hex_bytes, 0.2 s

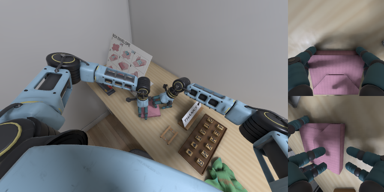R 90 559 308, -43 90 -4, 90 43 10, 37, tips 19 -26 111, 19 27 111, -19 27 111, -19 -26 111. L -14 567 296, -5 100 0, -11 0 99, 85, tips 19 51 131, 19 -51 131, -19 -71 129, -19 73 128. Base. Camera 587, 0 82 57, 100 0 0

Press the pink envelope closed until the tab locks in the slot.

8008007F67EC800802AAF8008008008008008008008008008008008008008008008008008003D1800800800800800800800800800800800800800800800
